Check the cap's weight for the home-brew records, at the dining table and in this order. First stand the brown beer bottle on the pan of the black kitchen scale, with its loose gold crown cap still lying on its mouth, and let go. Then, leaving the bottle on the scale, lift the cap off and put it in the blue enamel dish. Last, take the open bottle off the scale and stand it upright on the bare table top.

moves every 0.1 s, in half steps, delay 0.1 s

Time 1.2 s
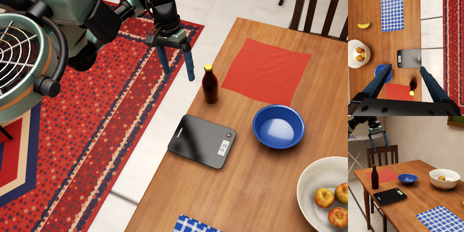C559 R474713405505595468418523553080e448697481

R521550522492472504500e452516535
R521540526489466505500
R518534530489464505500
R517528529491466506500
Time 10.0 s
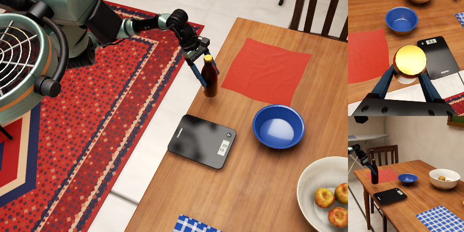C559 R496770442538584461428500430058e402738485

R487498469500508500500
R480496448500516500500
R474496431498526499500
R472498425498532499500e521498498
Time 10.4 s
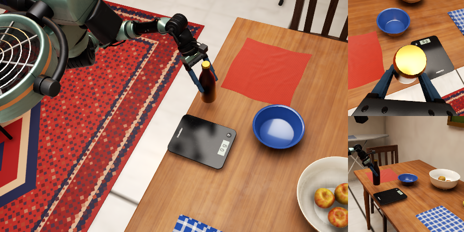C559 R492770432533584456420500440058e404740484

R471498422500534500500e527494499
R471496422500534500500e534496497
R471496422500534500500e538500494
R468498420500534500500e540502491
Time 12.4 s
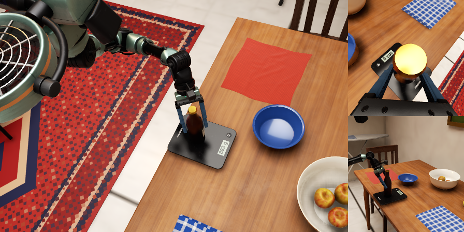C559 R479779396511584446402500479079e416743478

hold
R500496500
R500484500
R502470501
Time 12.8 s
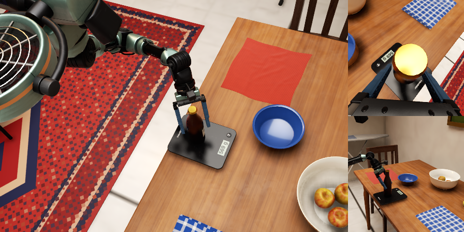C559 R479778396511584446402500479080e416743478

R501450503
R499432502497500501500
R499422502e527470514
R500422500497500501468e530466516
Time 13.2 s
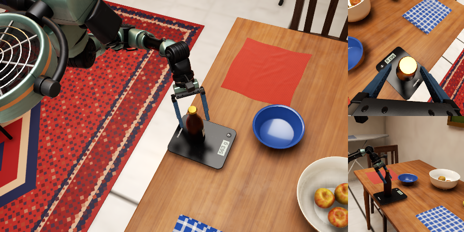C559 R479766397512583446402500479080e420740480

R501434503498500499500
R499448502
R500464500
R502476501
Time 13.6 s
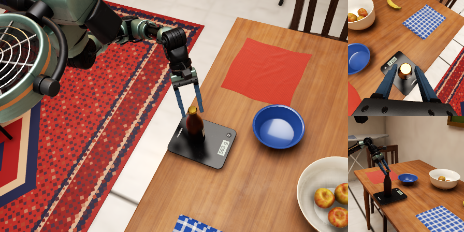C559 R479752397512583445402500479048e426734482

R500488500
hold
R500500500
hold
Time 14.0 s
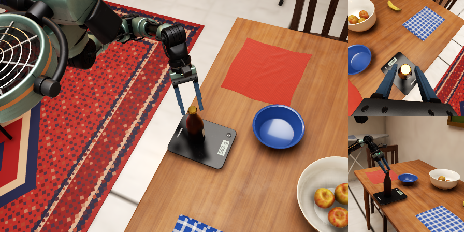C559 R479750397512583445402500479048e427732483

R500500500500500500480
hold
hold
hold
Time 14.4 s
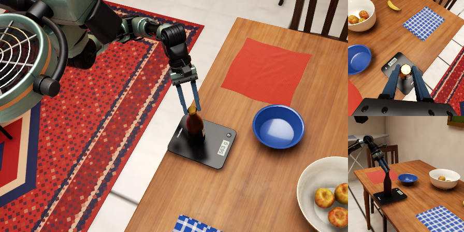C559 R479750397512583445402500479031e427732483

hold
R502500501500500500496
hold
hold
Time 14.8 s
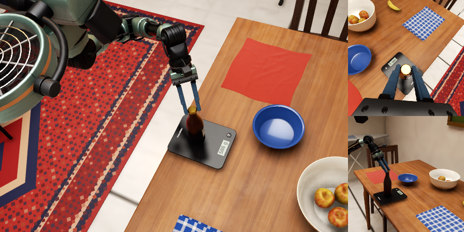C559 R479750397512583445402500479031e427732483

R500498500
R500486500
R500474500
R500470500
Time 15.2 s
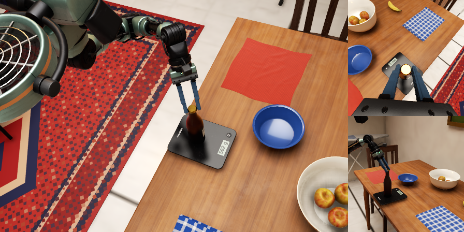C559 R479748398512583445402500479031e428731483

R499470497
R500482500
hold
R500500500497500501500
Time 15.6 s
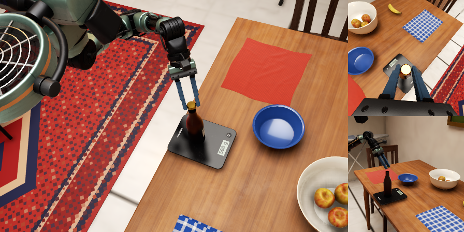C559 R479743398512583445402500479031e431728483

hold
R500500500500500500500
R503500499
R519500501500498500500
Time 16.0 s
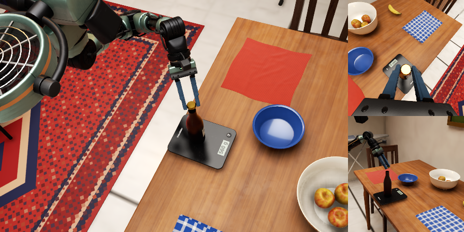C559 R479743397512582444402500479031e430729483

R539502500500494500500
R565510501500490500500e527486492
R587518501500484500500
R598530502501478498500
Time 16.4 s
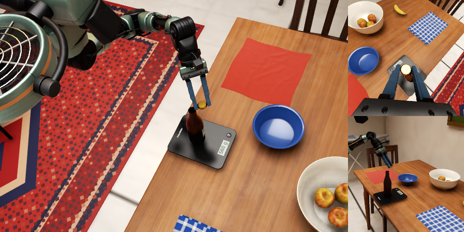C559 R490745398514582445404499473031e434727482

R601542501501476498500
R600552503499474497500
R594558504499472497500e523510474
R594560504500472500500e525506474
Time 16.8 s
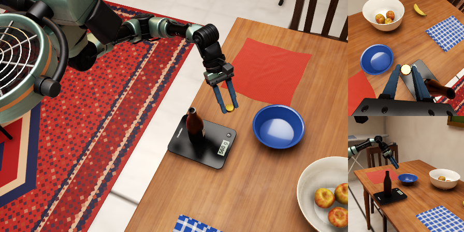C559 R512754398524582449410499456031e441728476

R594560504501472498500e528508466
R593560503501474498500e529510462
R593560503501476498500e534506458
R590560504499478497500e536502454
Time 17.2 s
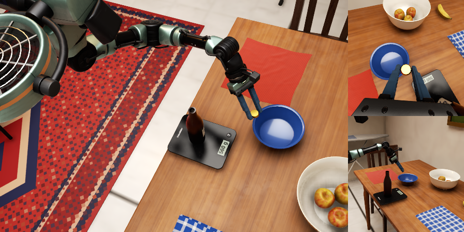C559 R532768399533583455420499440031e448729469

R585556503499482497500
R569552502501490498500
R550546501
R530536502
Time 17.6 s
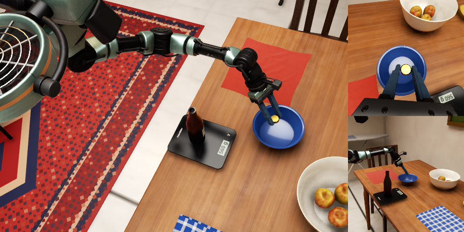C559 R549780399538583459427500432031e456729458

R514528500498498499500
R504514501
hold
R500500500
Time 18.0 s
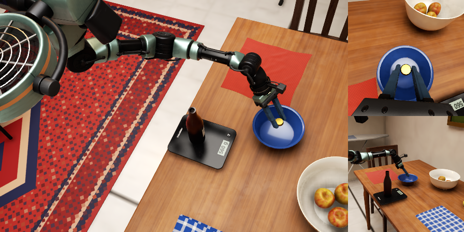C559 R552784399539582458427500431031e458730454

hold
R500502500
R500514500
R500530500
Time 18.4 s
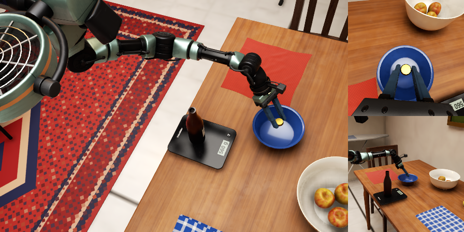C559 R552785399539582458427500431031e458730454

R500548500
R500560500e501514484
R500558500
R500546500
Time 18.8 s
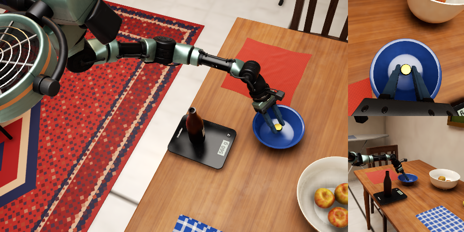C559 R552796399539582458427499431031e457733451

R500530500
R500518500
R500510500
R500504500500500500511
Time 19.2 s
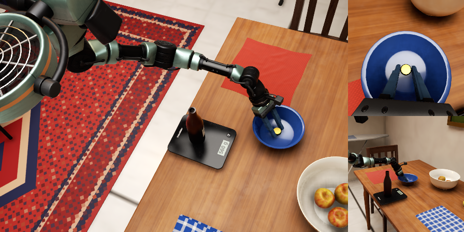C559 R553802399539582458427500431031e457735448

hold
hold
hold
hold
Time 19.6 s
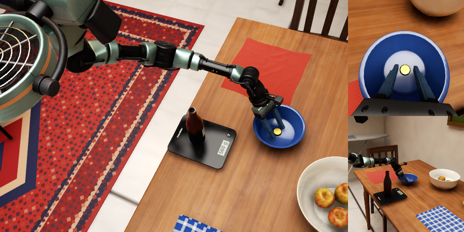C559 R553802399539582458427500431041e457735448

hold
R499488502502500501500
R499468502
R494438501
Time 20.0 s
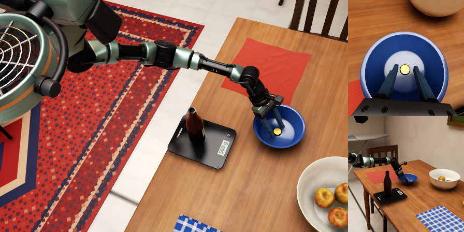C559 R552800399539582459427500432042e457735448

R487420498500502500538e496478538
R474410499500506500500e494476544
R458412498499512502500e488480545
R443418498499518502500
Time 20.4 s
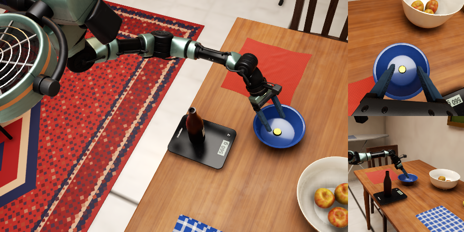C559 R548782399538582458425500434068e456731456

R430426496502522501500
R423432496502524501500
R419436495501526503500e476488539
R416438495499526502500e477486537
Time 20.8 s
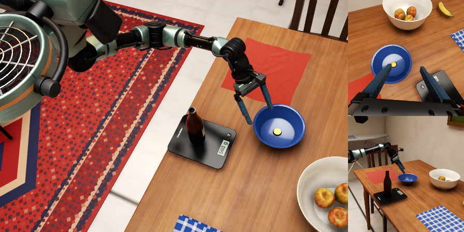C559 R532766398530583453416501446080e451729466

R414440494501526503500e479484534
R413442496501526503500e480486530
R411446495501526503500e479490527
R406454496500524500500e475494526
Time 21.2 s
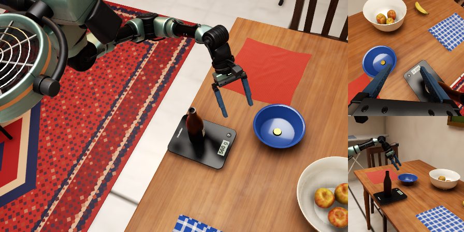C559 R513753398521584449407500463080e446726474

R403464496500522500500e471498524
R403478496501518503500e468504522
R409488495501512503500
R423496496499508502500
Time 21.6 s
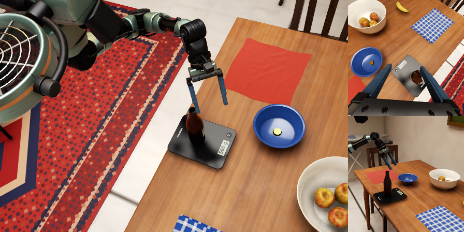C559 R490746397513584447403501477080e437726481

R437500496
R455502498
R471502500
R487500498
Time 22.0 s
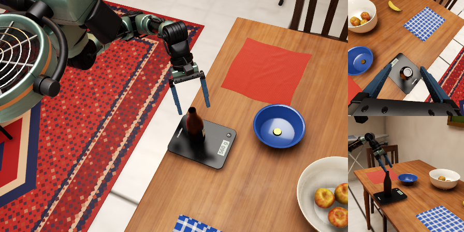C559 R480746397512584447402500479080e432729482

R496500499
hold
hold
R500516500
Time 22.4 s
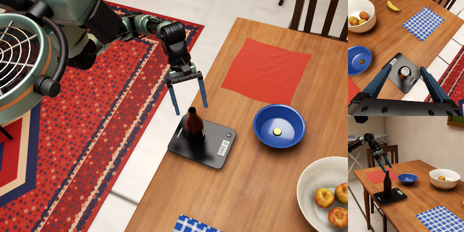C559 R479746396511584447402500479080e431730482

R500536500
R502558501e472528495
R502576501e463534494
R499586502e459540489
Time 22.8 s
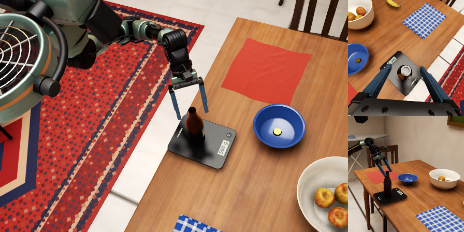C559 R479759397511584446402500479080e425736481

R500584500e462536488
R500572500
R499556502
R499538502
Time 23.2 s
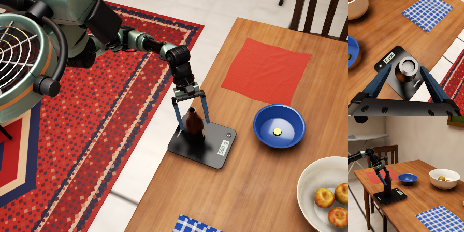C559 R479773396511584446402500479080e419741479

R502524501
R500512500
hold
hold
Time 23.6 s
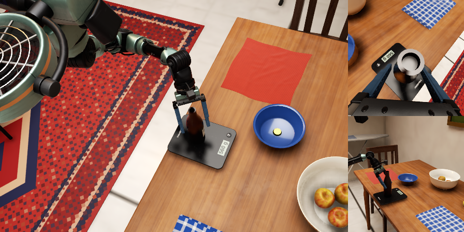C559 R479778397511584446402500479080e416744478

R500500500502500501466
hold
hold
hold
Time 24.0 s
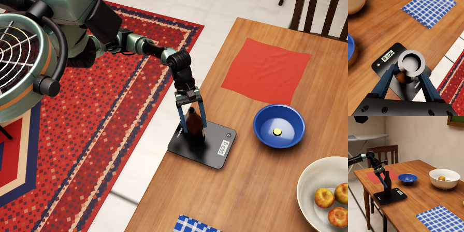C559 R479778397511584447402500479058e417743478

hold
hold
R500490500
R500478500
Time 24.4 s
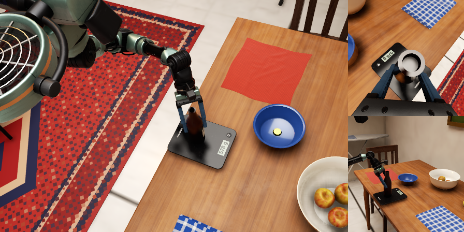C559 R479778397511584447402500479058e417743478

R500462500498500499500
R500454500
R500458500
R500470500
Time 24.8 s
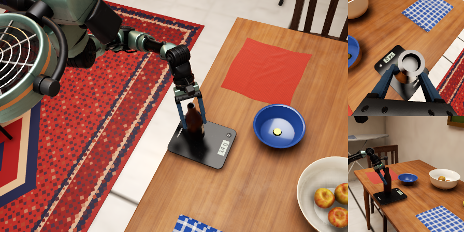C559 R479770397511584447402500479058e419742479

R500484500
hold
hold
R495498487500502500500
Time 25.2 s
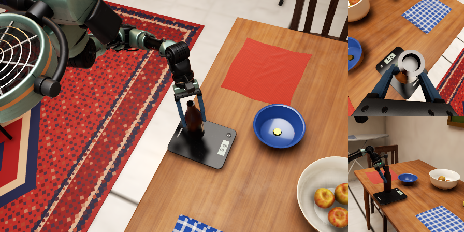C559 R479768397511584447402500479058e421741479

R490498469500506500500e521498495
R484498445498512499500e536498483
R479496428498520499500e551500472
R476496411500526500500e568498462
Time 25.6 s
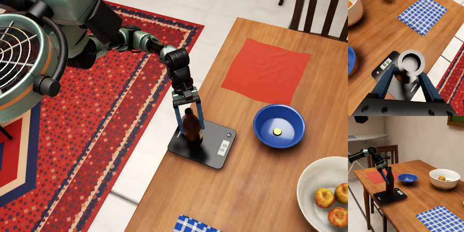C559 R476768388507584446401500486058e425740477

R474498404500530500500e576496450
R470496402498532499500e571494442
R471498405498530499500e566494439
R476508418498524499500e551498440
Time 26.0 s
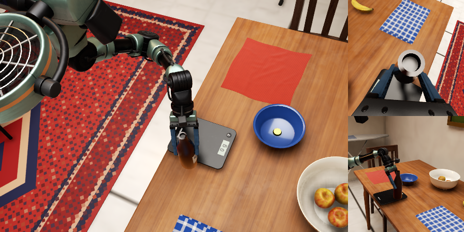C559 R470768366495584446400500510058e441740467

R482520434498518499500e532504449
R487536455497512501500e513510467
R494548474499506502500
R497544491500502500500
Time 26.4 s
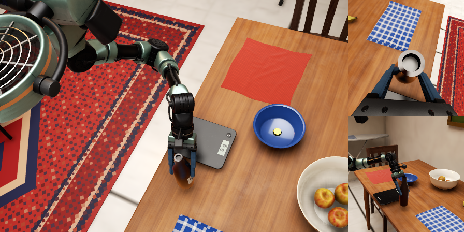C559 R466775353488584447402500522058e449740456

R498534499
R502522501
R502512501
R501504503
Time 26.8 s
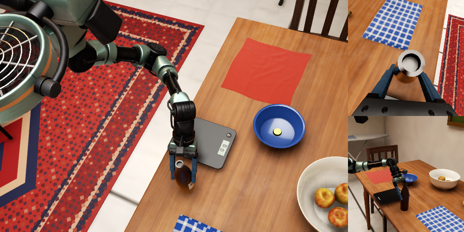C559 R466782352488584447403500522058e447744454

hold
hold
R499500502
hold
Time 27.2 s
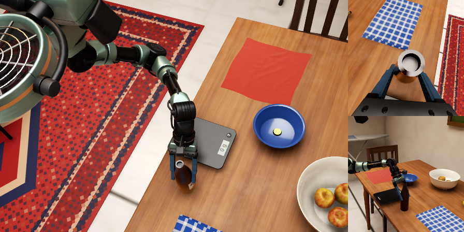C559 R466782352488584447403500522058e446744454

R499502502
R499504502
hold
R500508500502500501522
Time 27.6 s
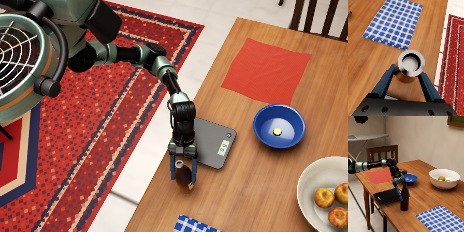C559 R466782352488584447403500522058e446744454

hold
hold
hold
R499506502
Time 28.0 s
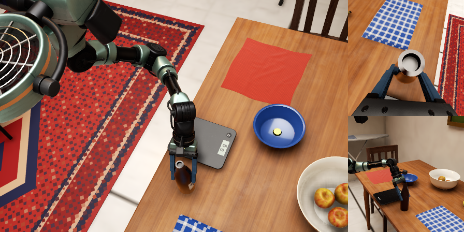C559 R466783352488584447403500522071e446744454

R500500500
R500496500
R502486504
R502470508
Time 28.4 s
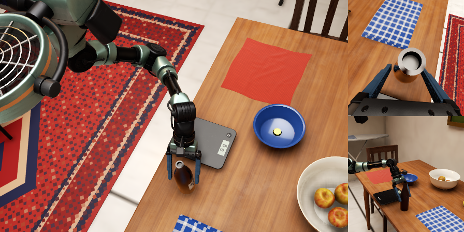C559 R466783352488584447403500522080e446744454

R503448514e513476513
R505428521e519468515
R506416523e523464516
R506410523e525462513
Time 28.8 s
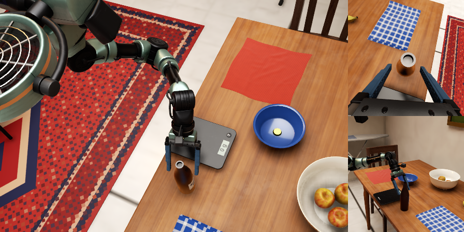C559 R467770356488584447402500522080e449740457

R506412523e524460511
R505418521e522460510
R503432517e519466508
R503446514e514472507
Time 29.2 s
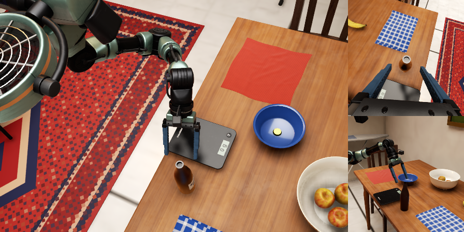C559 R468751361488584447402500522080e454731459

R502462511
R501476506
R502490501
R502498501
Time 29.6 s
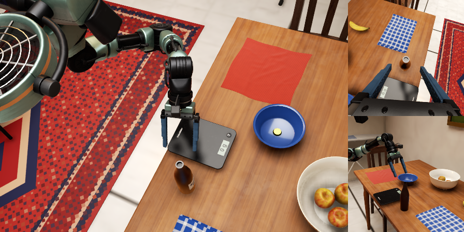C559 R469743363488584447403500522080e457726460

hold
R500500500
hold
hold
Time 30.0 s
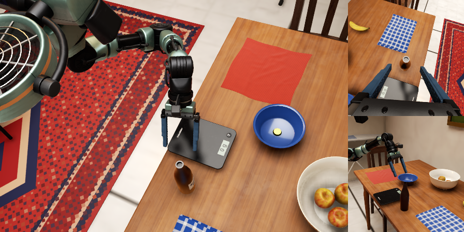C559 R469743363488584447403500522080e457726460

hold
hold
hold
hold
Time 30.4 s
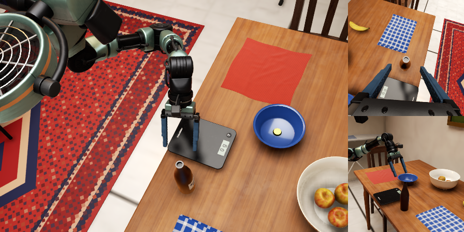C559 R469743363488584447403500522080e457726460

hold
hold
hold
hold
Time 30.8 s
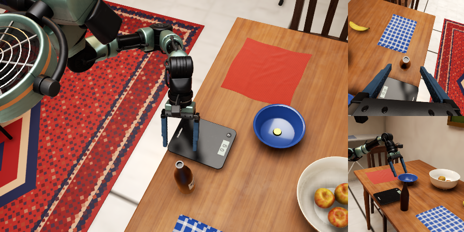C559 R469743363488584447403500522080e457726460

hold
hold
hold
hold
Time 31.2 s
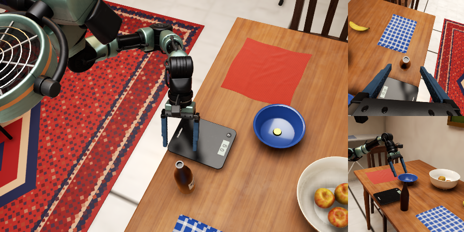C559 R469743363488584447403500522080e457726460

done
